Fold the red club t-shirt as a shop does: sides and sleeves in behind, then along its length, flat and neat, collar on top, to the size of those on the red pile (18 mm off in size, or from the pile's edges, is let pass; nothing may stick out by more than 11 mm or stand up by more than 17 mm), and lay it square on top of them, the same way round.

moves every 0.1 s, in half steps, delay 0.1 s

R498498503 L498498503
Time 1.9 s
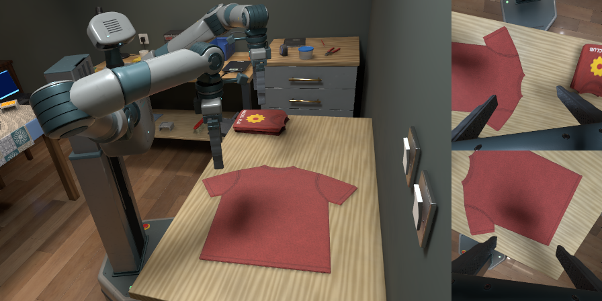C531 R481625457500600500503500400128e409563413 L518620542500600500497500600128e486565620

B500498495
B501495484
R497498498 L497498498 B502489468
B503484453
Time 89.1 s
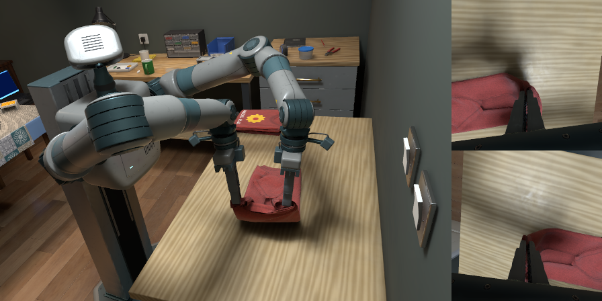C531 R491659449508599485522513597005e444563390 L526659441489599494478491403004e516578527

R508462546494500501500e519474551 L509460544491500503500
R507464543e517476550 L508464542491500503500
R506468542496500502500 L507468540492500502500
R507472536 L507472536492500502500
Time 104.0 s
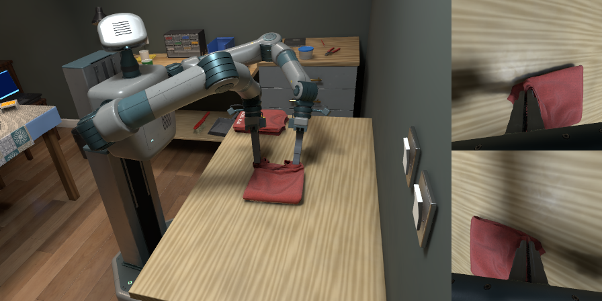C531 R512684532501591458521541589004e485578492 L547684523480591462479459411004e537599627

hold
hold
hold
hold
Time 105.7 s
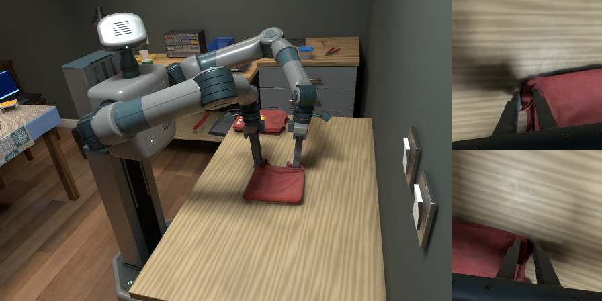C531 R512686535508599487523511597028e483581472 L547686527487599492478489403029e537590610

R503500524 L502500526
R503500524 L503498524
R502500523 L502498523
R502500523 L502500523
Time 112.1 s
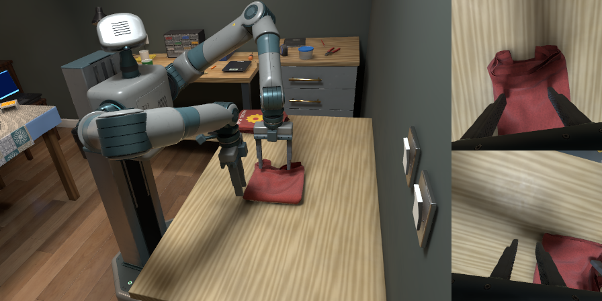C531 R494670473511599498523500597038e437578411 L526679514500600500597500477093e522561583

L498534506
L498536506
L500532507
L500528507
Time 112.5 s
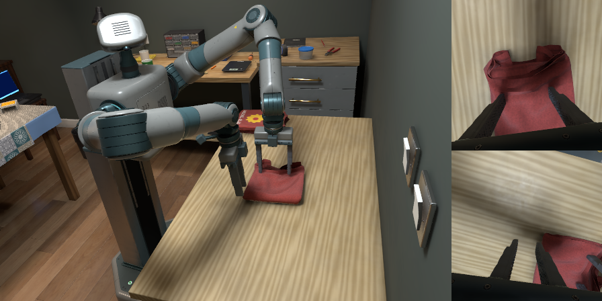C531 R494670473511599498523500597038e437578411 L526684514500600500597501477093e523564582

L503518514
L503510521
L504504527
L504502529
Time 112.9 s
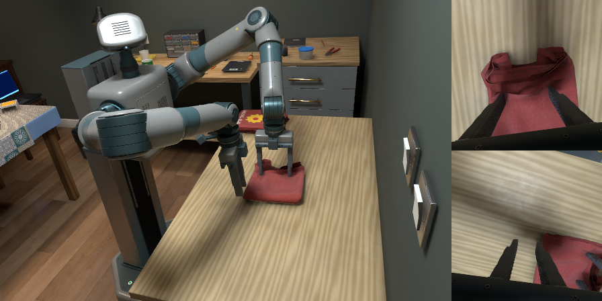C531 R494670473511599498523500597038e437578411 L526688516500600500597501477093e524566582

L505502532
L505502532
L507500533
L505500532
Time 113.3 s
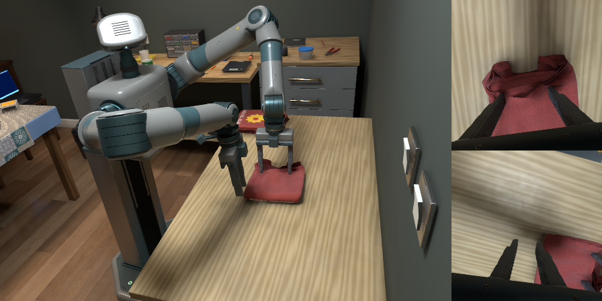C531 R494670473511599498523500597038e437578411 L527688521500600500597500477093e525565586

L505500532
L504500534
L505500532
L505502532
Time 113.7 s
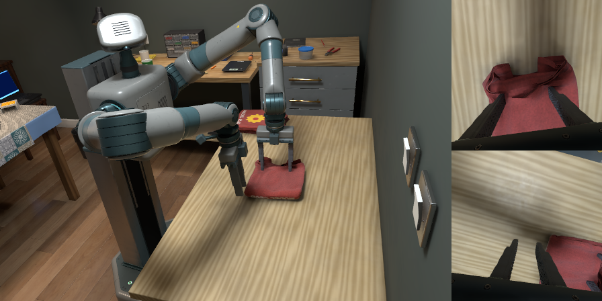C531 R494670473511599498523500597038e437578411 L529688526500600500597500477093e525565590

L505502532
L505502532
L505502532
L503502531
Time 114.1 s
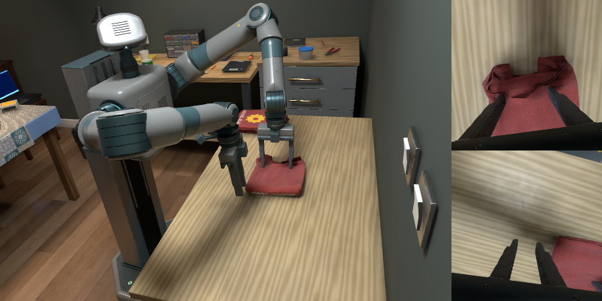C531 R494670473511599498523500597038e437578411 L530689530500600500597500477093e526565594

L505502532
L505502532
L505502532
L505502532
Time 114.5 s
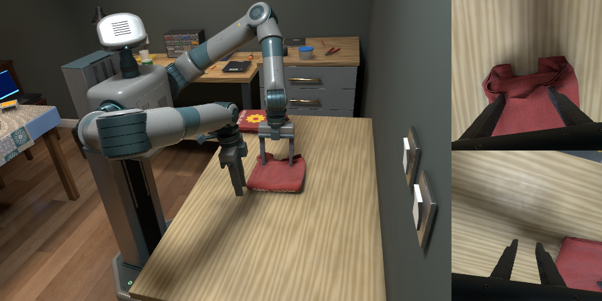C531 R494670473511599498523500597038e437578411 L531689535499600500597501477092e526564598

L505502532
L505502532
L505502532
L504502534e506510530
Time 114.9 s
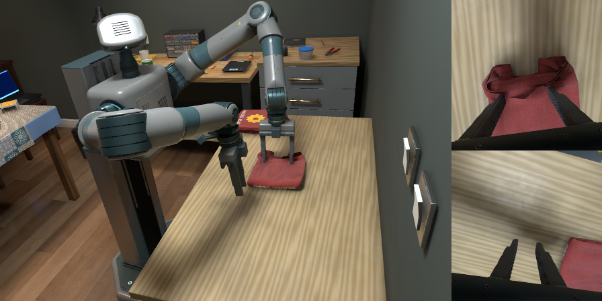C531 R494670473511599498523500597038e437578411 L532689540500600500597500477092e526564602

L504502534e508518534
L503502531e509522540
L503492524e508520539
L502480516e504514537
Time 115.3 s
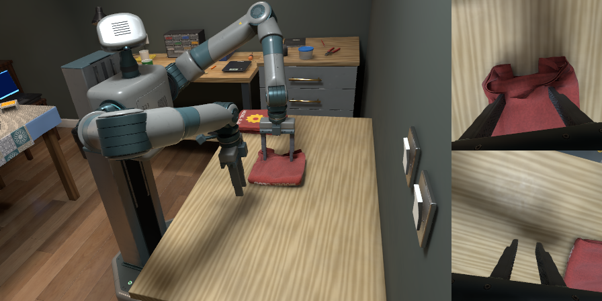C531 R494670474511599498523500597038e437578411 L533689544499600500597500477092e527566608

L501464510e503510535
L498450506e497500534
L499442504
L499438504
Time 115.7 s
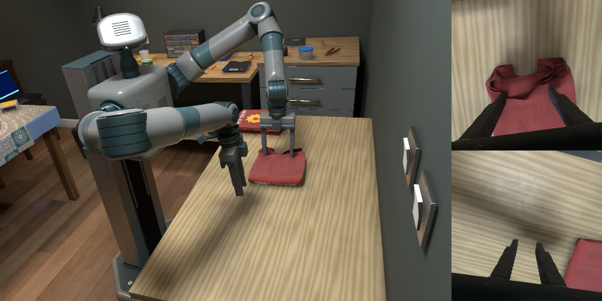C531 R495670474511599498523500597038e437578411 L533684546500600500597500477093e528567614

L499438504
L499440504
L498446503
L498454503
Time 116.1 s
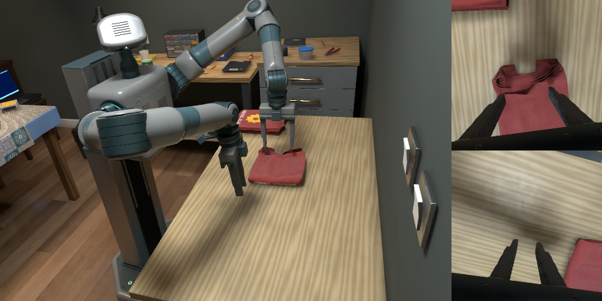C531 R494670474511599498523500597038e437578411 L533675546500600500597500477093e525563618

L499468502
hold
hold
hold
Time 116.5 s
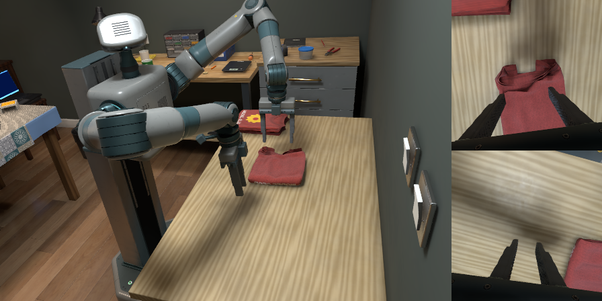C531 R494670474511599498523500597038e437578411 L533670547500600500597500477093e523561620

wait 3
R499498502
hold
hold
R509498516502500501497 L497500501
R517498528506500502492 L498502499
R527500542511500502500e535504523 L498506499
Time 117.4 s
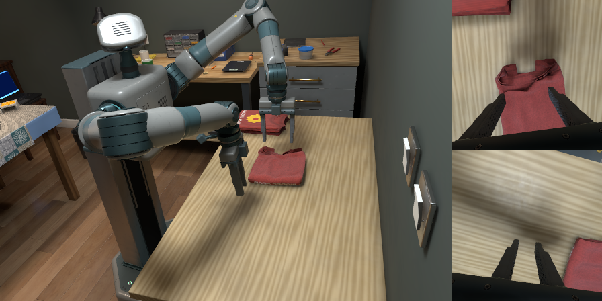C531 R495670475510599498523499597030e437578411 L533670547500600500597500477093e523561620

R533500551512498503494e539508524 L500508500500500500503
R539502557513498502500 L498508499
R540502563513498502494 L498508499
R543504565513500502500 L498510496
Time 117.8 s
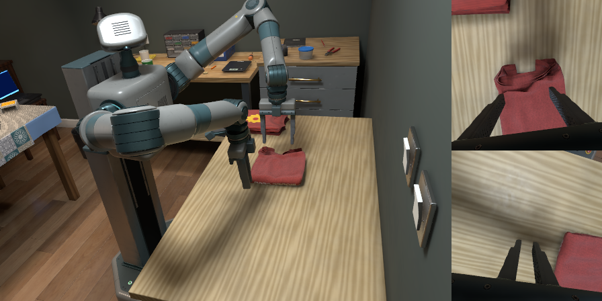C531 R501670482509600505522494597018e443579415 L534671546500600500597500477096e524561619

R547504567515500503494 L498512496
R547506567515500503500 L499512497
R547508567515500503497 L499512497500500500503
R545510566513500502500 L498512496
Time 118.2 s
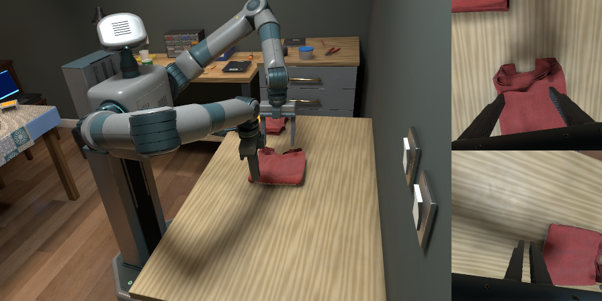C531 R509671492507599512522486597008e451582419 L534674546499600500597501477099e525562618

R543512565512500501500e548524539 L498512496
R543512562512498501500e543522536 L499512494
R542514557510498499492 L499512494498500499503
R538514552509500501500 L499512494
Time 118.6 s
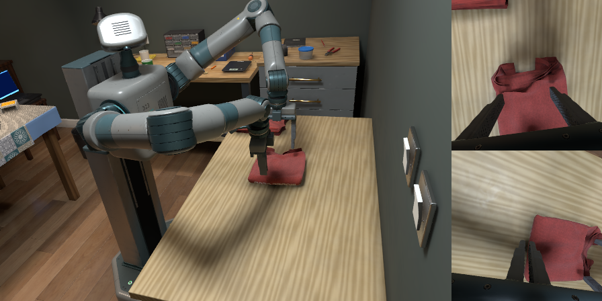C531 R516673502506598519522481596000e459586425 L534676545499600500597501477102e525563617

R534516547507500500500 L498512496
R530518542 L498512496
R527518535506500499500 L498512496
R523518530 L498510496
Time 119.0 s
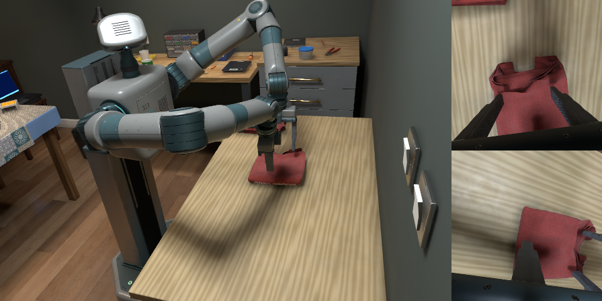C531 R522676509505597522522477595000e465589430 L534678544500600500597500477102e526564616

R519516525 L499508497501500498503
R517514521 L499506497
R512512518 L498506499
R508514513
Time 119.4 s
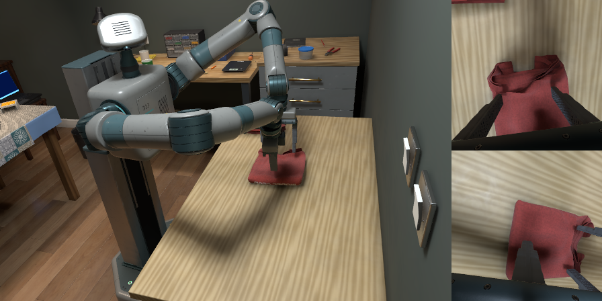C531 R525679513505597524522476595000e468592434 L534680544500600500597500477105e526565615

R503514507
R501518503
R497522501
R498526499
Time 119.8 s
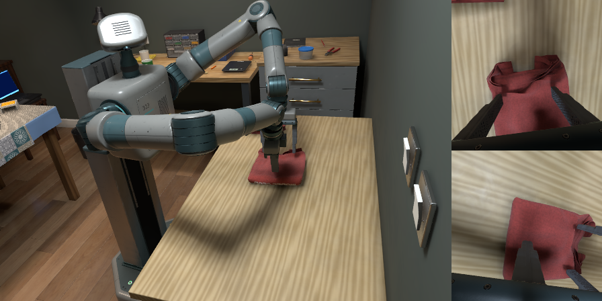C531 R526682514506597524522476595000e470594435 L534680544500600500597500477105e527565614

R498528499 L498498499
R498528499
R497526501
R497522501
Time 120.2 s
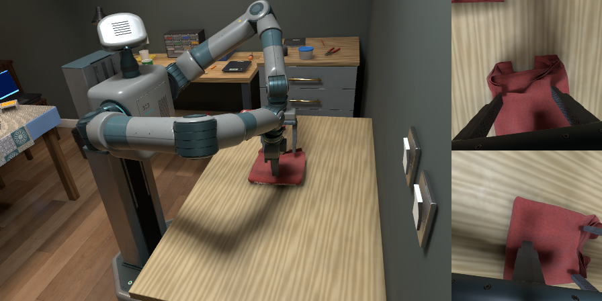C531 R526686514506597524522476595000e470597435 L534680544500600500597500477105e527565614

R497518501
R497512501
hold
hold
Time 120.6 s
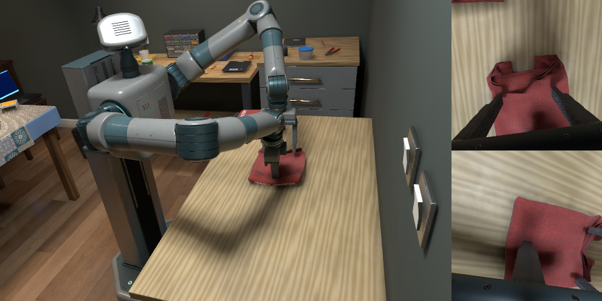C531 R526689514506597524522476594000e471598435 L534680544500600500597500477105e527565614

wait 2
R498502499 L497502501500502500500
L499508502500504500500
L498514503500508500500
L499518504500510500500
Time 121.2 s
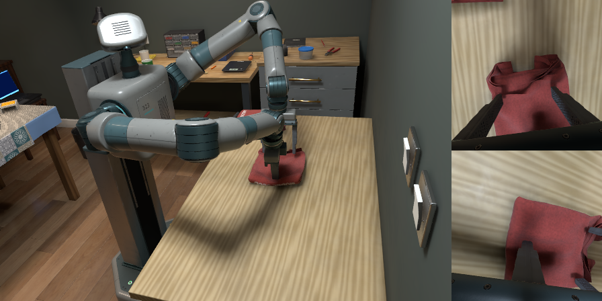C531 R526689514506597524522476595000e471599435 L534681544500600500597500476105e527565614

R497502501 L498520506500514500500
L498522506500514500500e514532507
L499522504500514500500e518540512
L499522504500512500500e519544515
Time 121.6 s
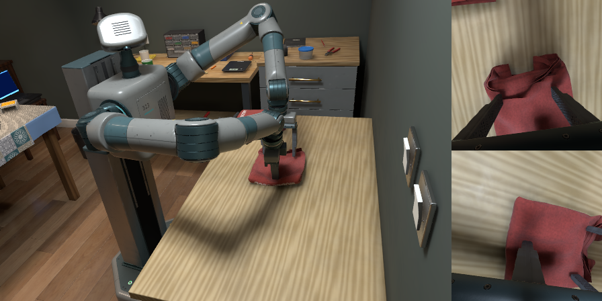C531 R526690514506597524522476594000e471599435 L534684545500600500595500469105e528568614

L499520504500512500500e517542514
L499516504500510500500e514538514
L501510510500508500497e512534522
L501506517e508530527
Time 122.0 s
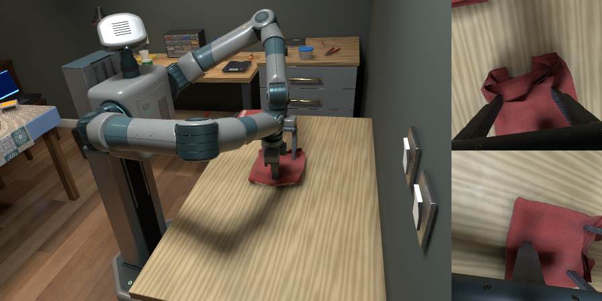C531 R526690514506597524522476595000e471599435 L534687545500600500593500464105e531574617

L503504521e506522528
L503502524e502516526
L503500524e502518526
L502500526e502522530
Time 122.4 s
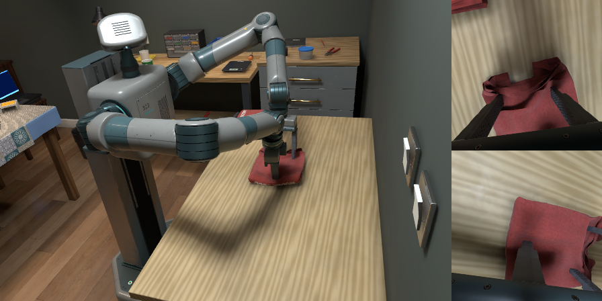C531 R526690514506597524522476595000e471599435 L535688548500600500593500462102e532577621

L502500526500498500503e503526535
L502502526e502526533
L503502524e501522532
L505502525500500500497e499518526
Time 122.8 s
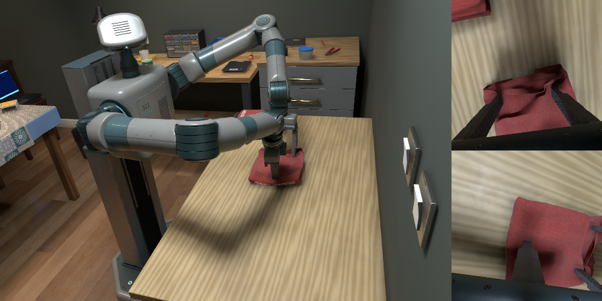C531 R526690514506597524522476595000e471599435 L536689552500600500593500463105e532581627

L503500524e499518531
L503500524e500522529
L502502523e500526529
L503502524e500528529
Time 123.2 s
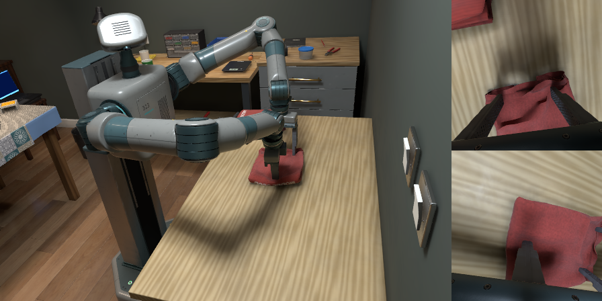C531 R526690514506597524522476595000e471599435 L537689556500600500593500463102e532583632

L503502524e498522528
L503500524501500498503
L502502523
L502502523
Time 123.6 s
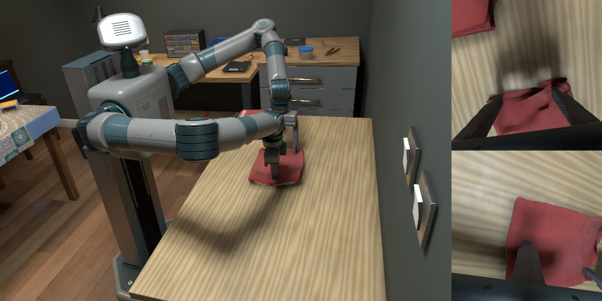C531 R526690514506597524522476595000e471599435 L538689560500600500593500463105e531586637

L503502524
L503500524
L503500524500500500497
L503500524
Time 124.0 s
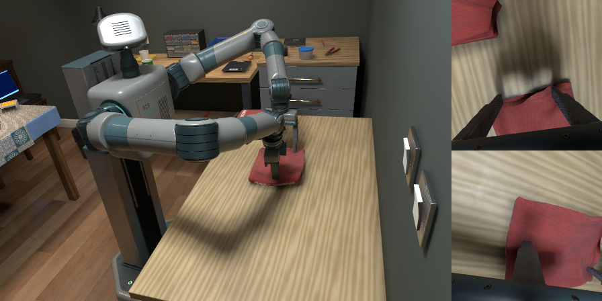C531 R526690514506597524522476595000e471599435 L538690564500600500593500463105e530587640

L503500524
L503500524e495518526
L503498524e494524530
L502500526e494528530
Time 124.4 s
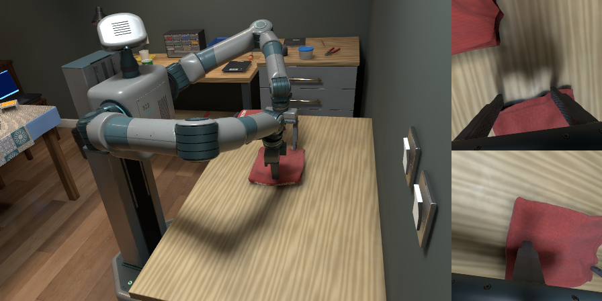C531 R526690514506597524522476595000e471599435 L539690567500600500593500463102e529588644

L502500526500500500503e493522529
L503500524
L502498523
L502500523
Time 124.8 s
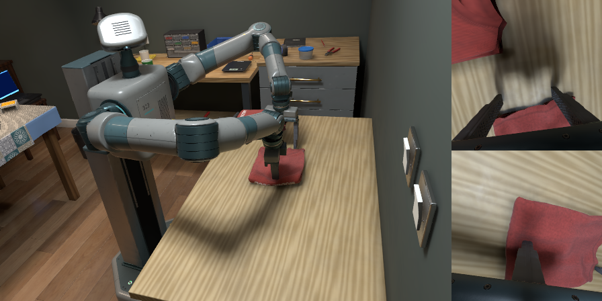C531 R526690514506597524522476595000e471599435 L540690571500600500593500463105e528592649

L503500524
L503498524
L501486517
L499474509
